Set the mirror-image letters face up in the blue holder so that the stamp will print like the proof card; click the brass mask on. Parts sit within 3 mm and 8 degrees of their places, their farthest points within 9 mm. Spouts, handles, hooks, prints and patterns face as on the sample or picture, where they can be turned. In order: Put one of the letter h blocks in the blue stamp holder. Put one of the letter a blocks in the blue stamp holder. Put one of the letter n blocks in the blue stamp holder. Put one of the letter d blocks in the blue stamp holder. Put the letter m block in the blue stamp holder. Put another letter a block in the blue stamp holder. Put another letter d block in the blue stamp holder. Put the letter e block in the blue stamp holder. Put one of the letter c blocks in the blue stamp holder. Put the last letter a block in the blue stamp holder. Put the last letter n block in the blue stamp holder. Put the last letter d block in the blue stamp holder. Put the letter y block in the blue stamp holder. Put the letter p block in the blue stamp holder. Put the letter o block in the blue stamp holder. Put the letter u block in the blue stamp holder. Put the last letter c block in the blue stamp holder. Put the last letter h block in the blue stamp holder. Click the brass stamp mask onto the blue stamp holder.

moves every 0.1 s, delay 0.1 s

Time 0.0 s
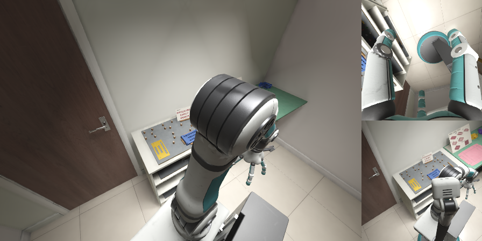C542 R583658337500600500431500428158t500410647i585472647m553573647r447573647l415472647e521532287

hold
Rt500508503i496502502m498497502r503497502l504502502
R499500500t500537510i482508507m488484507r512485507l518508507
Rt500569507i461516510m475466510r526467510l539517510
Rt500591490i450520508m467456508r533458508l549522507
Rt500579476i455518503m470460502r531461502l545520502
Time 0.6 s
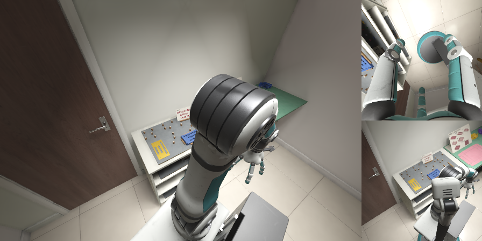C542 R583658337500600500431500428120t500443656i571479653m543560653r457561653l429479653e521532287

Rt500547478m481475499r520475499
Rt500519488i489504499m494491499r506493499l506503500
Rt500505496i497501499m499498499r502498499l503501499
Rt500497503i493501491m498496492r503495492l506499492
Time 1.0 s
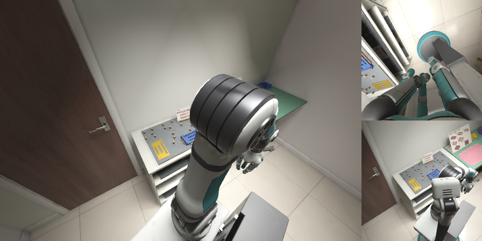C542 R583658337500600500431500428035t500520635i529495656m516523656r486525656l471497656e521532287

Rt500492505i493499474m497495475r502493474l509498475
Rt500482511i495497458m500499458r499496459l503495459
Rt500483510i506495462m503504464r496503461l496494464
Rt500488508m503506475r497505477l493495476
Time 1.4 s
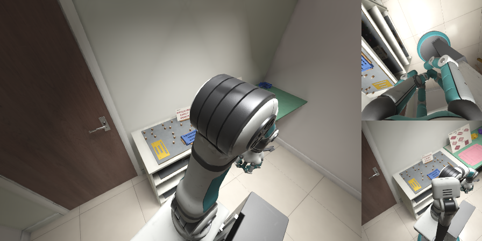C542 R583658337500600500431500428020t500512639i517495624m513516626r487516626l481495625e521532287

Rt500492504i507497491m502504492r497505490l495498493
Rm502503497r498503497l497499497
Rt500495502i501499499m500500499l501500499
Rt500489504m497496502r500501499l505502502
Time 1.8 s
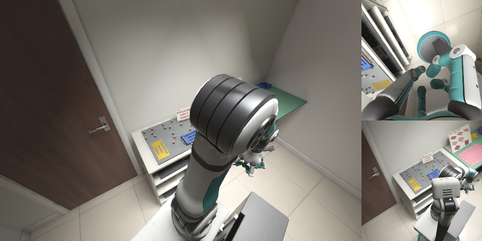C542 R583658337500600500431500428019t500501646i525492609m515521611r484521609l475492611e521532287

Rt500489504m497496502l505502502
Rt500489503m497496502l505502502
Rt500489503m497496502l505501502
Rt500489502m497496501l505501501
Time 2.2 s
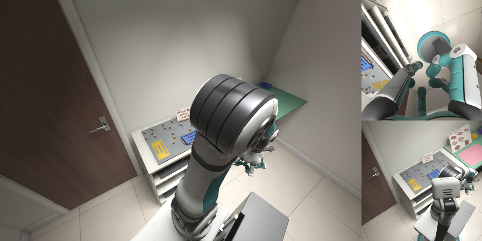C542 R583658337500600500431500428024t500488650i525492609m513517612r484522609l480494612e521532287

Rt500489502m497496501l505501501
Rt500489502m497496501l505502501
Rt500489501m497495501l505502501
Rt500489501m497495501l505502501
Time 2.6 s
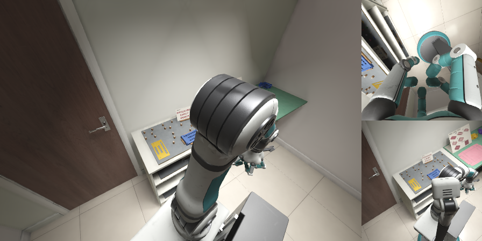C542 R583658337500600500431500428030t500474653i525492609m509513614r484522609l485495614e521532287

Rt500489500m496495501l506502501
Rt500489500m496496501l506502501
Rt500489499m496496500l506502500
Rt500489499m496495500l506502500
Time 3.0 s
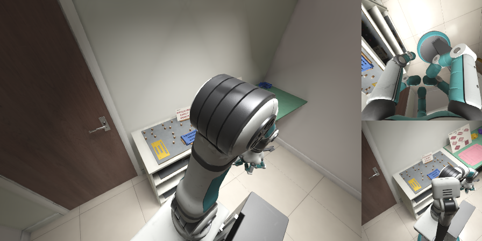C542 R583658337500600500431500428034t500461653i525492609m506508616r484522609l491497616e521532287

Rt500489499m497495500l506502500 B500497500
Rt500489498m496495500l506502500 B501490500
Rt500489498m496495500l505503500 B503480500
Rt500489497m496496500l505503500 B505470500
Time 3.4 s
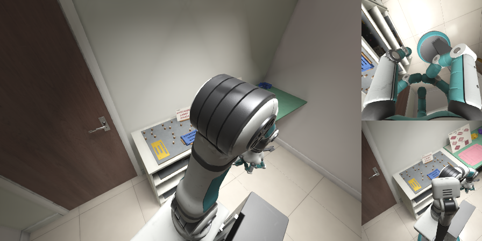C542 R583657337500600500431500428042t500447652i525492609m505505620r484522609l494497621e522532290

Rt500489497m496496500l505503500 B506460500
R501500503t500493497m496496500l504503501 B507452501
Rt500498498m496497501l503503501 B507445501
Rt500502498m497497501l503502502 B508440501
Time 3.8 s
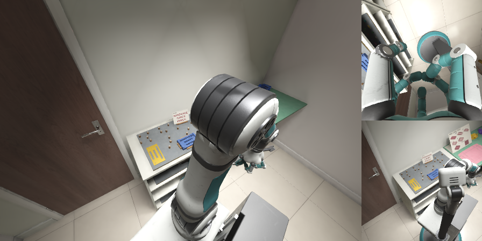C542 R583658337500600500431500428049t500436648i525492609m505505625r484522609l495497626e523532290

Rt500504498m498498502l502502502 B509436500
Rt500504498m498499502l501502502 B510433500
Rt500504499m499499502l500501503 B509431500
Rm499500503l500501503 B509432501
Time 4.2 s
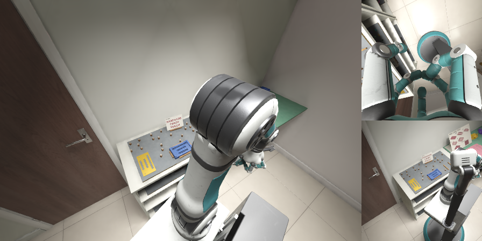C542 R583657337500600500431500428046t500441646i525492609m504505630r484522609l494497631e523532291

Rm500500503l500501503 B509434501
Rt500499500m500501503l499501503 B509438501
Rm500501503l499500503 B508442500
Rt500497501m501501503l498500503 B507449500
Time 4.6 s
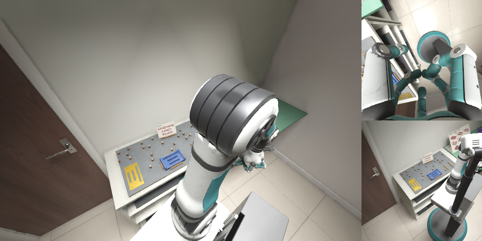C542 R583658337499600500431500428046t500442646i525492609m505506634r484522609l492497635e522532289

Rm501501503l498499503 B506456500
Rm501502504l498499503 B505465501
Rm501502504l498499503 B504475501
Rm501502504l497499503 B502485500
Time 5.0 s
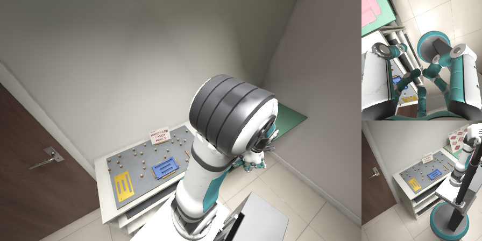C542 R583658336499600500431499428049t500439647i525492609m506508638r484522609l490496639e520532287

Rm502503504l497499503
Rm502503504l497499503
Rm503504504l497499503
Rm503504503l497500503
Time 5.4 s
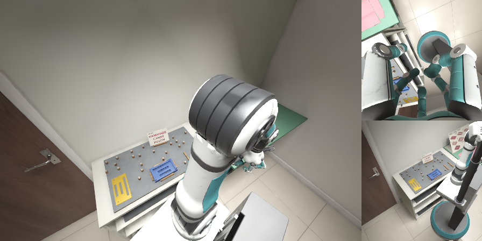C542 R583657337500600500431500428052t500439647i525492609m508511643r484522609l487495642e521532287

Rm502503503l497499503
Rl497499503
hold
hold
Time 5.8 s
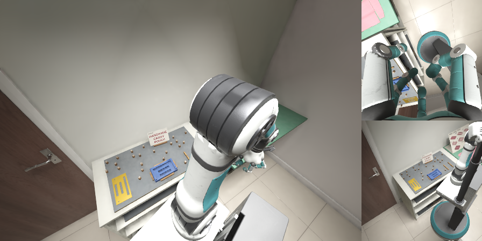C542 R583658337500600500431500428055t500439647i525492609m511515647r484522609l483494646e521532287

hold
R499502500
R499508500e500508500
R500515500e499517500
R500522500e500522500
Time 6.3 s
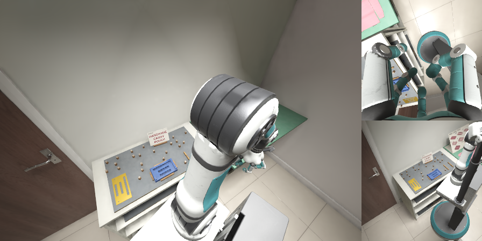C542 R583658337500600500431500428055t500439647i525492609m511515647r484522609l482494647e521533288

R500526501e503522502
R499526501e503522502
R499522500e500521500
R499520500e499521499
